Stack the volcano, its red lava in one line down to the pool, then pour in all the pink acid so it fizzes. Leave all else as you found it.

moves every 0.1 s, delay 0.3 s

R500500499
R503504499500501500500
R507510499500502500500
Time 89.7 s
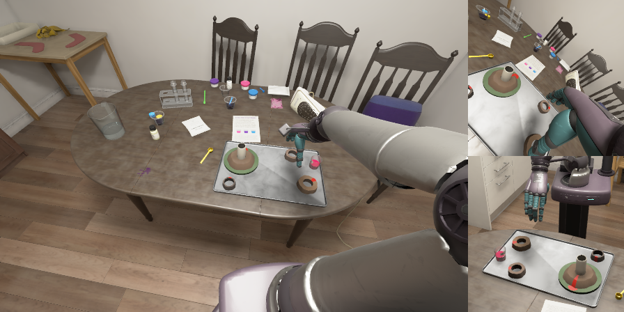C548 R552624367500600500493500600096t515488623i521606624m504606625r487607622l472604602e549531262

R516522498500505500500
R525536497500509500500
R532548496500512500500
R536555495500513500500t500501500i500499500m500499500r500499500l500499500
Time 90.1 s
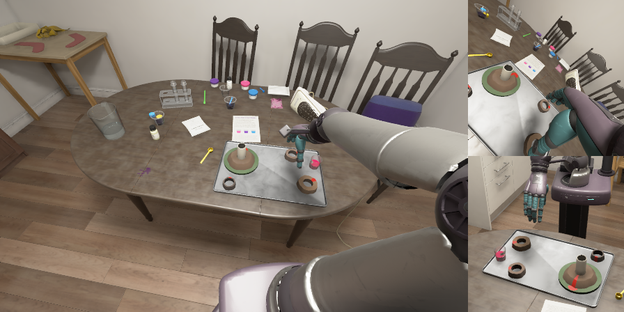C548 R553626367500600500494500600096t515488623i521606624m504606625r487607622l472604602e550531263

R537556495500513500500t500503501i500498501r500495500l500497502
R536553495500512500500t500517504i500491503m500493501
R529543496500510500500t500508502i500495501m500499500
R521530497500507499500t500512502i500493502m500498500
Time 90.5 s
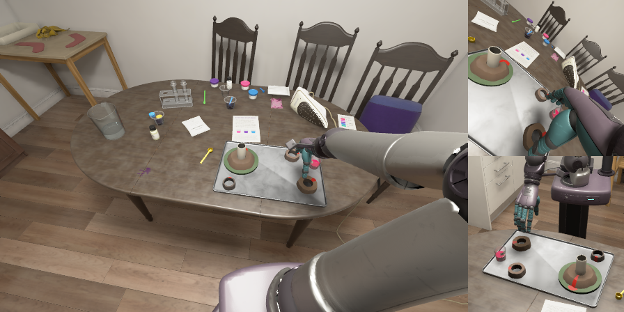C548 R563641366500600500507500600096t515489623i521605624m504606625r487606622l472603603e557533269

R512516498t500512501i500494501m500498500
R505506498500502499500t500492498i500503499m500498500
hold
hold
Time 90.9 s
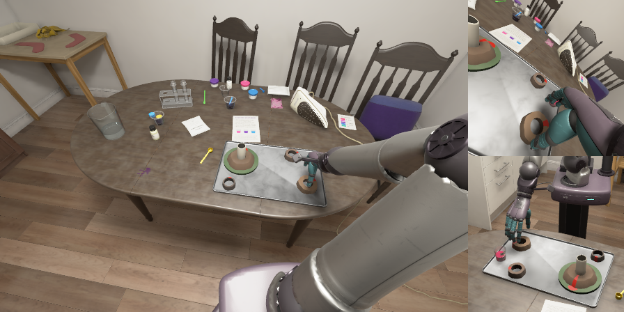C548 R572655365499600500518500598082t515502626i521597627m504603626r488602622l472601604e562536280

hold
hold
hold
hold
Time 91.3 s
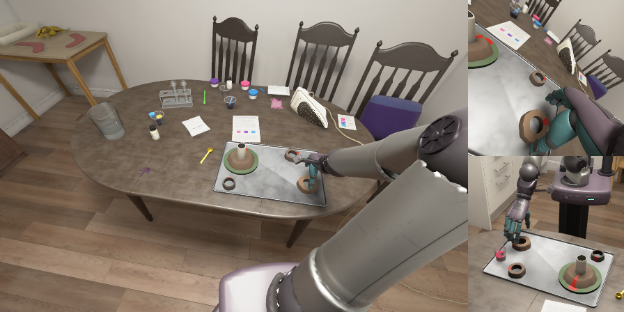C548 R573656365500600500519500598093t515493624i521601625m504601626r488602622l472601604e561536282

R500500499
R500503499
R500508499501500500500
R500516499
R500524499
R500528499
R500528499t500503500i500496500m500496500r500496500l500497502
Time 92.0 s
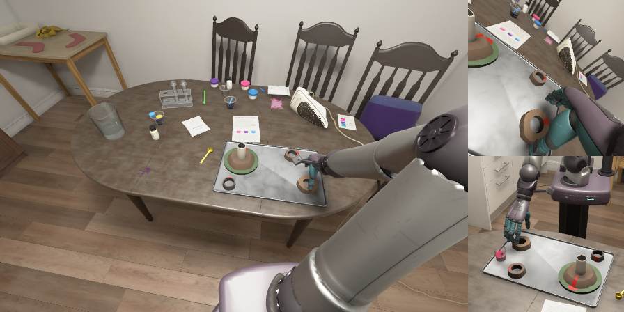C548 R573657365500600500519500598093t515493624i521601625m504601626r488602622l472601604e561536283

R500520499t500505501i500498501m500499500
R500512499t500505500i500496500m500497500r500496500
R500506499t500511500i500490500m500489500r500488500l501492503
Rt500510500i500491499r500488500
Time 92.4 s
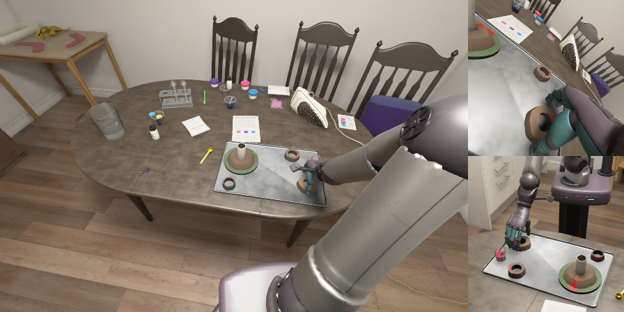C548 R573666365500600500519500598089t515495624i521598626m504599626r488599622l472599605e563539290

Rt500503500i500492499m500489500r500488500l500493503
Rt500501500i500502500m500500499r500499500l500496501
Rt500509500i500500501l500498501
R500500499t500516501i500497501m500500499
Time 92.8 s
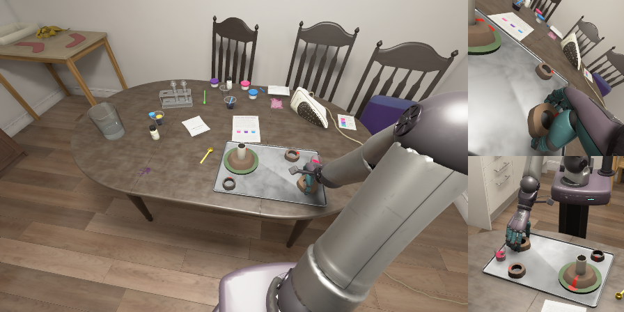C548 R573668365500600500519500598073t515503625i521591625m504590626r488587622l473592608e563540294

Rt500515500i500494500m500496500
Ri500492500m500493500r500499500l500499500
R498497501i499491500r500498500
R494492503501498500500
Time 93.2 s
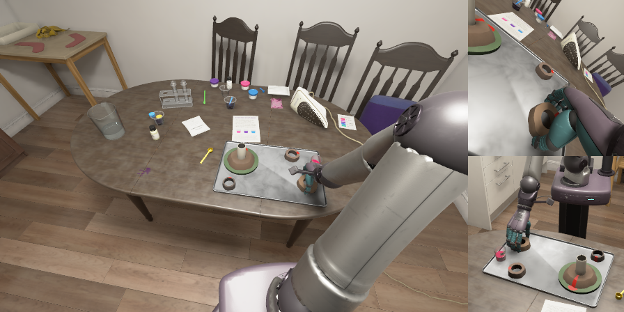C548 R573668365500600500519500598072t515505625i521592626m504592625r487588622l472589609e563540294

R485481507501495500500t501513500r500499500
R473467512501490500500
R462454518500486500500
R455446521500484500500
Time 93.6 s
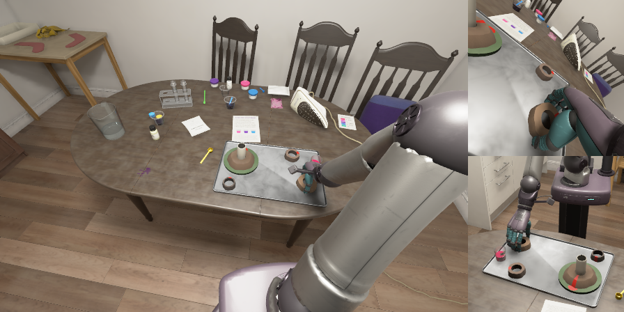C548 R572667365500600500518500598071t515505625i521591626m504591625r487587622l472588609e563540293

R451445523500483500500
R449450524500482500500
R447462524500481500500
R447475525500481500500
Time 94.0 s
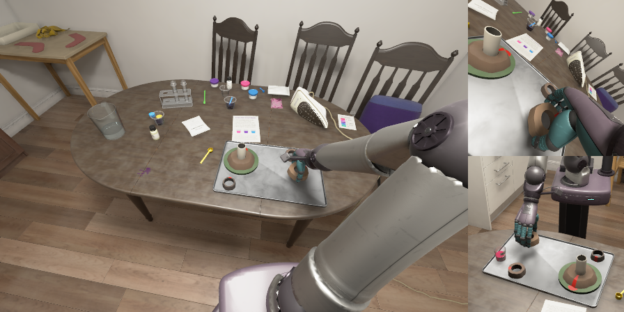C548 R560653371500600501503499600071t516505625i521591626m504591625r487587622l472588609e561537285

R447487525500481501500
R448494525500481501500
R448498525500481501500t499514500i500493501m501495500
R448499524501482500500
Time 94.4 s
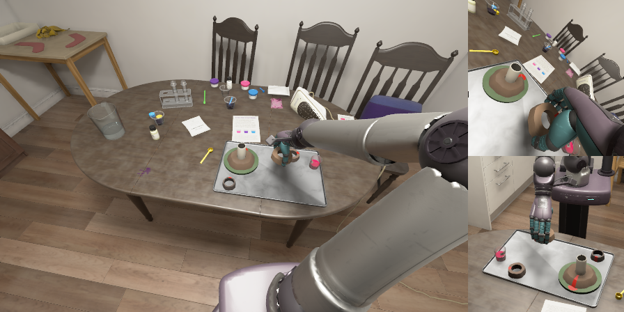C548 R543641380500600500482500598071t516505625i521591626m504591625r487587622l472588609e562536282

R448499524501482500500
R448499523501482500500
R453499522500483500500
R461499518500486500500
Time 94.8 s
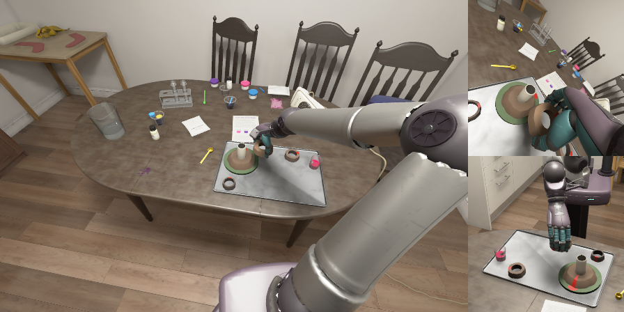C548 R526640388500600500462500592071t515505625i521591626m504591625r487587622l472588609e565540292

R472499513500490500500
R483500507501494500500
R492502503
R497504501
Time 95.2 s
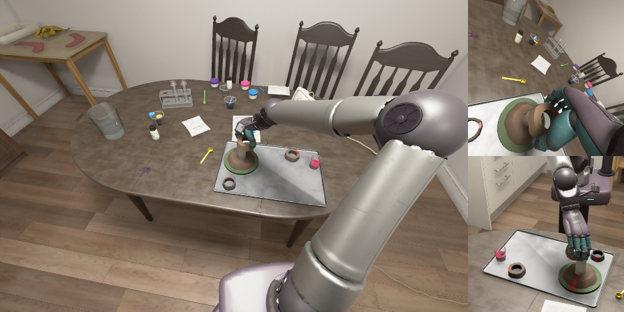C548 R511640395500600500445500584071t515505625i521591626m504591625r487587622l472588609e565546304

hold
R500502499500500501500
hold
hold
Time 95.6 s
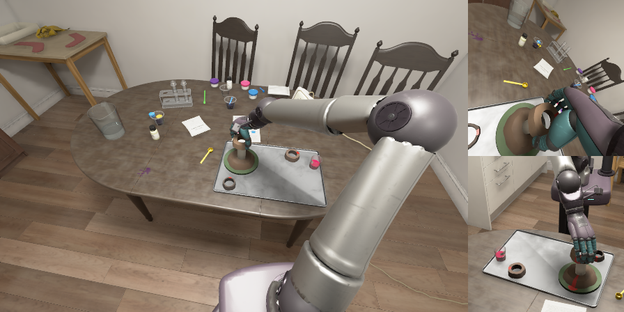C548 R508641397500600501442500582071t515505625i521591626m504591625r487587622l472588609e565548308

hold
hold
hold
Rt501513500i499493500m500494500
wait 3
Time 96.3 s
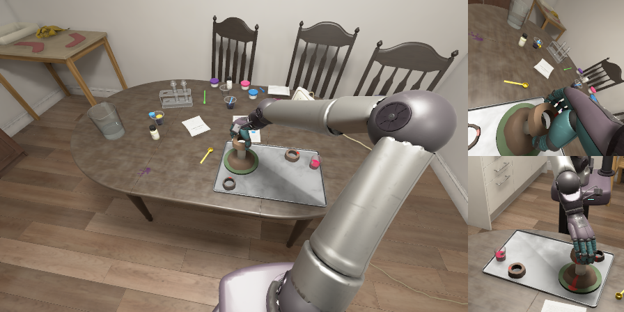C548 R508642397500600500442499582071t515505625i521591626m504591625r487587622l472588609e565548308

hold
R501498499
hold
hold
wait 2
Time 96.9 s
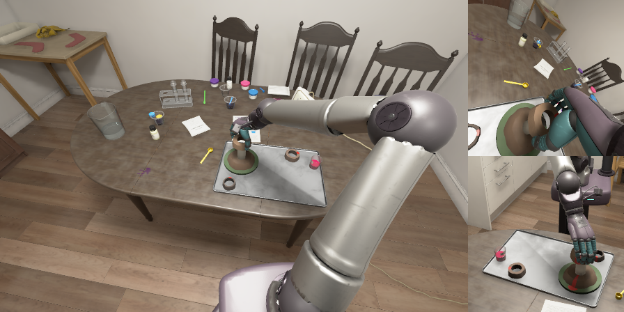C548 R508642397500600500442499582071t515505625i521591626m504591625r487587622l472588609e565548308

R500499498
R500500497
R501501496
R501503497
R501504498
R500506499
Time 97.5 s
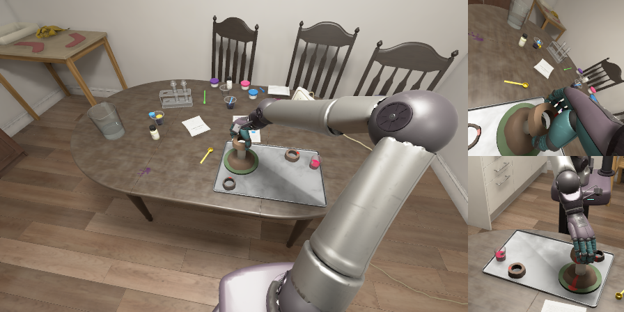C548 R508642396500600501442499582071t515505625i521591626m504591625r487587622l472588609e565548308

R500508499
R500510499
R501514499
R501518499
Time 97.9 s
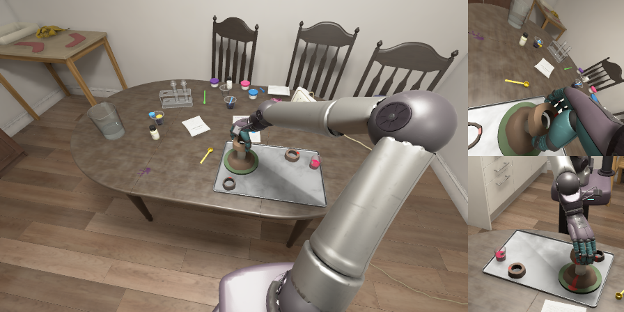C548 R508643396500600501442499582071t515505625i521591626m504591625r487587622l472588609e565548308

R501523499
R500526499
R500527499
R500525499
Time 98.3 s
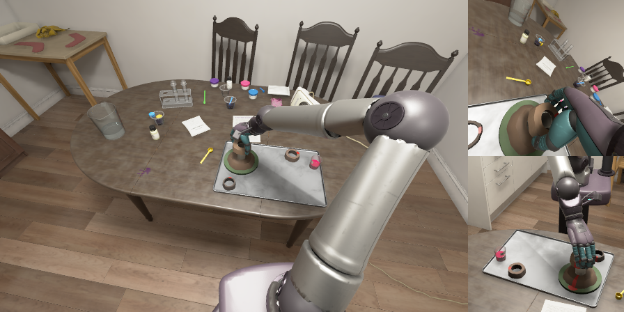C548 R508648396500600500442499582071t515505625i521591626m504591625r487587622l472588609e565549310

R501520499
R500513499
R500507499
R500503499t499510500i500495500m501496500
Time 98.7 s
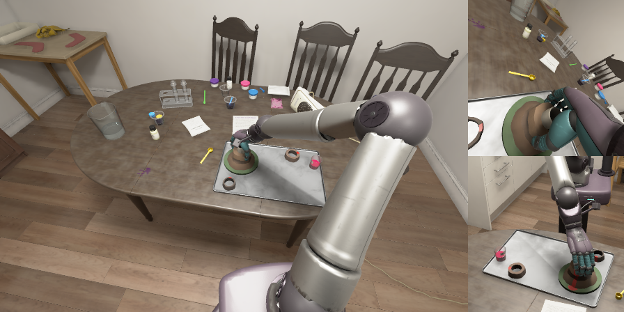C548 R508657396500600500442499582071t515505625i521591626m504591625r487587622l472588609e564552314

Rt500503500i500498500m500499500
Rt500499500i500501500m500501500r500501500l500501500
R501500499t500497500i500503500m500503500r500504500
Rt500495500i500505500m500505500r500506500l500504499
